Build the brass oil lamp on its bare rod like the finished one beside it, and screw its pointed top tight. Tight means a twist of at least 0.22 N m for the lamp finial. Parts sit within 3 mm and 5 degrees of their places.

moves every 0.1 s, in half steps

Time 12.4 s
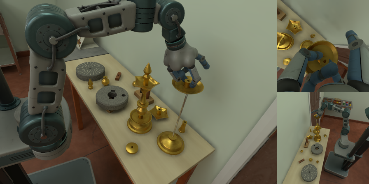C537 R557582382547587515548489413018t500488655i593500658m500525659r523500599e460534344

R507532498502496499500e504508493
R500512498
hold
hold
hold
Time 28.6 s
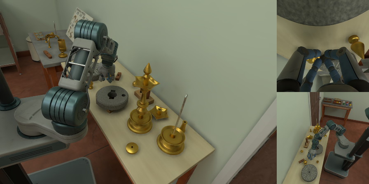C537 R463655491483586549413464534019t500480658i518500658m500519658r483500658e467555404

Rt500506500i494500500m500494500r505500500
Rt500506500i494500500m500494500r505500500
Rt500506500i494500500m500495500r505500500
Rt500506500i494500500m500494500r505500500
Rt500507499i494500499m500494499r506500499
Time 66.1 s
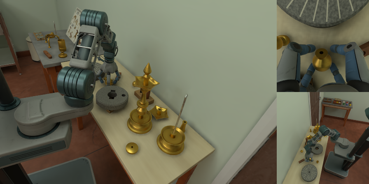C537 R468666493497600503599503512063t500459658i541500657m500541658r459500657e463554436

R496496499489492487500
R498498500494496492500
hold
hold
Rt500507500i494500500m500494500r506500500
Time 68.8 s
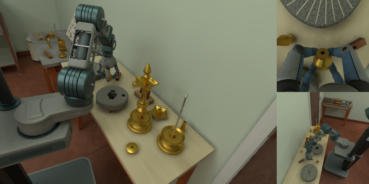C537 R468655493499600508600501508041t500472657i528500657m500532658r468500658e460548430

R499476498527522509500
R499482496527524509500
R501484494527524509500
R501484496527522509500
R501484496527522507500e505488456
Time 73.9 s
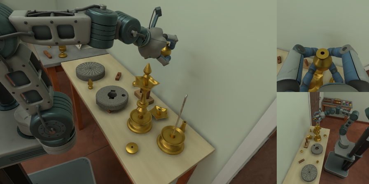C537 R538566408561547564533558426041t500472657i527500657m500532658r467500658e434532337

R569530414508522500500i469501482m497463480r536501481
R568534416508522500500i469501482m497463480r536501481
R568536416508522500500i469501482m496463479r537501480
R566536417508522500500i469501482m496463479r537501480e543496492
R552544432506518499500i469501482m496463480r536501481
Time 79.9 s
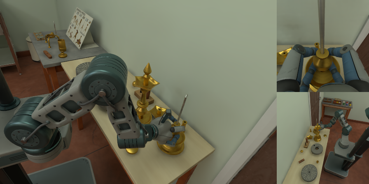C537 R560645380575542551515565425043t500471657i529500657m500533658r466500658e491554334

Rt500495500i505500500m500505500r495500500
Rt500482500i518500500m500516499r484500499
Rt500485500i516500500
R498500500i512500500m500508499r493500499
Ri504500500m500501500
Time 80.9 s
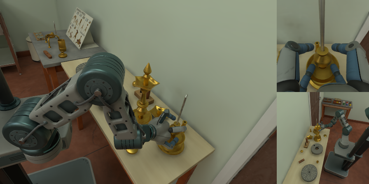C537 R557644378575542551515565425074t500454657i546500657m500546658r454500657e489553333

R439472454498496500500
R443478449491492502500
R459490451485486502500
R475500451481478503500
R485508451477474502500
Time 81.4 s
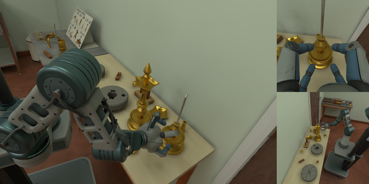C537 R546641365568549555524556420074t500454657i546500657m500546658r454500657e476548322

R489510454475472502500
R488512458475472502500
R485512461475472502500
R483512469475472502500
R480512481475470502500
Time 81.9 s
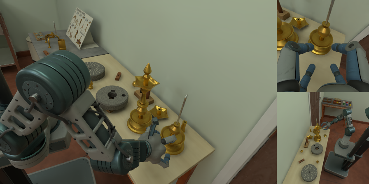C537 R541644356553563557544537418074t500454657i546500657m500546658r454500657e471546316

R476514488475470502500
R472514495477470501500
R470514503477470501500
R467516510477470501500
R465516516477470501500
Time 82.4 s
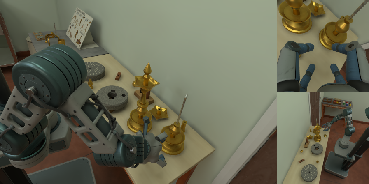C537 R533649356537575555566521427074t500454657i546500657m500546658r454500657e468544318

R462514520480470499500
R462514521480468499500
R462516521479468501500e488496522
R464516520479468501500e488492524
R465514516482470500500
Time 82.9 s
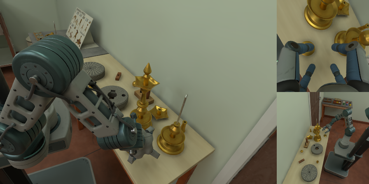C537 R522653361523584549584508447074t500454657i546500657m500546658r454500657e466542324

R469512517484474498500
R478510513488480499500
R486506507492488500500
R495502503496494501500
R498500501
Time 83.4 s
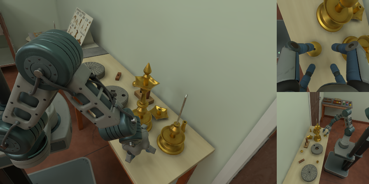C537 R518655363517588544590504457074t500454657i546500657m500546658r454500657e465541327

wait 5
R502502500
hold
hold
hold
Rt500487500i512500501m500491500r507500501
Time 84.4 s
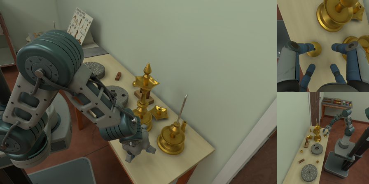C537 R518655363517588544590504457074t500453657i546500657m500546658r454500657e466541328

Rt500476501i514500501m500495502r505500502
Rt500476500i514500501m500495502r513500497
Ri510500501m500495502r513500497
Ri508500500m500495501r513500496
Ri507500501m500495502r513500496
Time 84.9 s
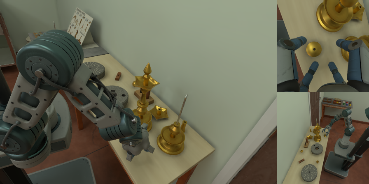C537 R518655363517588544590504457091t500427658i564500659m500537660r470500655e466541328

Ri506500501m500494501r513500495
Ri505500501m500493501r512500495
Ri505500500m500491499r512500494
Ri505500501m500490499r512500494
Ri505500500m500490498r511500493
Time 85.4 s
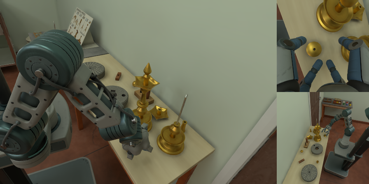C537 R518655363517588544590504457080t500427658i572500660m500526660r488500647e466541328

Ri505500501m500490498r511500493
Ri505500500m500491498r511500493
R500508500i505500500m500494498r510500492
R501524502i506500500r510500492
R502544507i506500499r509500491
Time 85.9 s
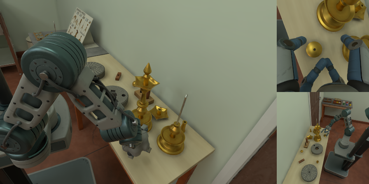C537 R518658363517588544590504457070t500427658i580500660m500516658r503500636e468542328

R504560509i506500499r509500491
R502556507i506500499r508500491
R501538502r508500490
R500518500i504500499r507500490
Ri504500499r507500490
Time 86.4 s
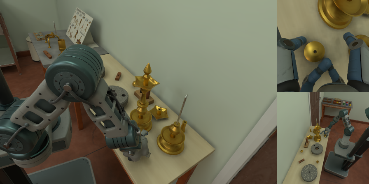C537 R519668364518588544590503457068t500427658i587500659m500515657r515500622e476548328

Ri504500500m500502502r506500490
Ri504500499m500503502r506500489
Ri504500499m500505503r505500489
Rt500511500i503500499m500502502r504500490
Rm500488494r503500491
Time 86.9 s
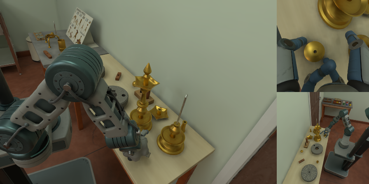C537 R519668364518588544590503457063t500433658i592500658m500514657r523500607e476548328

Rr502500492
Rt500506500m500489494r501500494
Rt500507499m500492495r500500495
Rt500508499m500491495
Rt500510499m500490494
Rt500510500
Rt500511500
Rt500512500
Rt500512501
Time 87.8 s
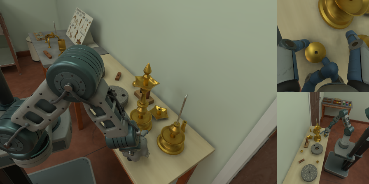C537 R519668364517588544590504457052t500438658i593500658m500509654r523500599e477548328

hold
hold
hold
R500494500
R500484500
R500470502
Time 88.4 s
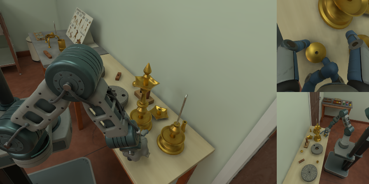C537 R519667364517588544590504457052t500439658i593500658m500510655r523500599e476547328

R500458502
R500460500
R500472498
hold
R500496500
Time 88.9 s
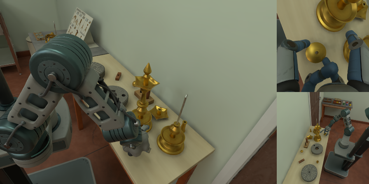C537 R519660364517588544590504457052t500439658i593500658m500510655r523500599e470543328

hold
hold
R500470500
R502438499502502500500
R512410493502512500500
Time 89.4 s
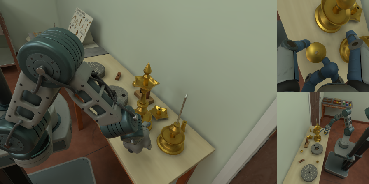C537 R519652364518588544590504456052t500440659i593500658m500511655r523500599e466540328

R522396487500524502500
R533388483500532502500
R535388482500536500500e432478500
R538388480502538500500e442484500
R538388481502538500500e453488505
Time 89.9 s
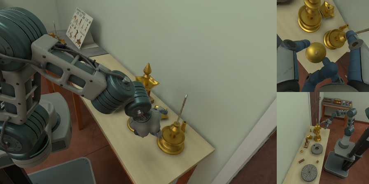C537 R528623359530588537572505431052t500440659i593500658m500511655r523500599e448533329

R541390483502538500500e465492508
R539392483500538500500e473494508
R538390481500538500500
R539390483500538500500
R539400491502538500500
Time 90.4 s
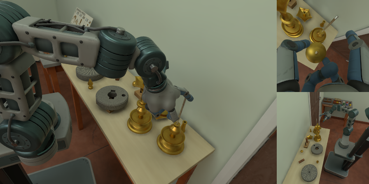C537 R539594354541588525544505410052t500440659i593500658m500511655r523500599e442531332

R538412505502538500500
R538440536500538500500
R541470568500538500500
R548496588500534500500
R555512586498528500500
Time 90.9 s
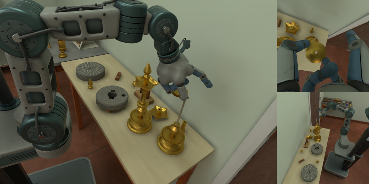C537 R550584367546588512513506401052t500440659i593500658m500511655r523500599e449531339

R561520562498516500500
R558520533
R537512509
R512504501500500498500
R500498502
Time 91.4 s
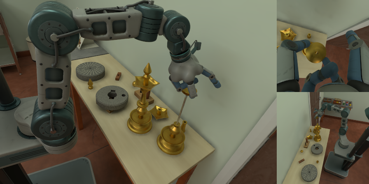C537 R560588373546588509508505400052t500440659i593500658m500511655r523500599e461532347

hold
hold
R500502500500500498500
R498504501
R498510501
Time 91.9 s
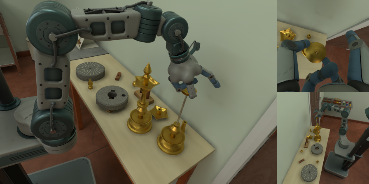C537 R560589374547588509508505400052t500440659i593500658m500511655r523500599e460532347

R500514500500500498500
R500514500
R498512500
R498510501
R500506500
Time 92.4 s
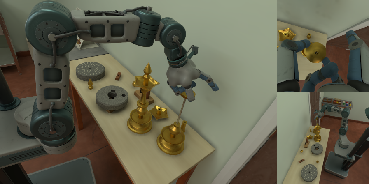C537 R560592374548587508508505400052t500440659i593500658m500511655r523500599e460532346

R500502500
hold
hold
R500508500
R500520500
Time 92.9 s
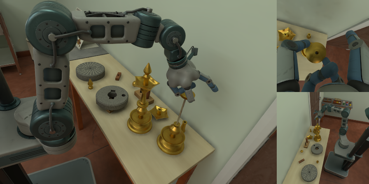C537 R560594374548587509508505400052t500440659i593500658m500511655r523500599e460532346

R500540500
R500556500
R500568500500500500500e514508495
R500572500
R500572500
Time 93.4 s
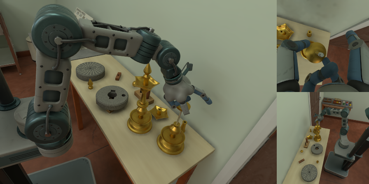C537 R560610374548587508508505400052t500440659i593500658m500511655r523500599e463533346

R500572500
R500574500
R500572500
R500568500
R500558500
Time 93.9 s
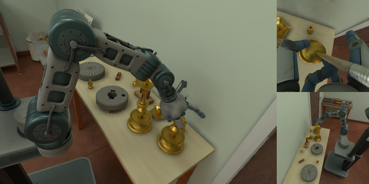C537 R560629374548587508508505400052t500440659i593500658m500511655r523500599e469536348

R500540500
R500520500
R500506500
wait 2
Rt500496500m500506500
Rt500494500
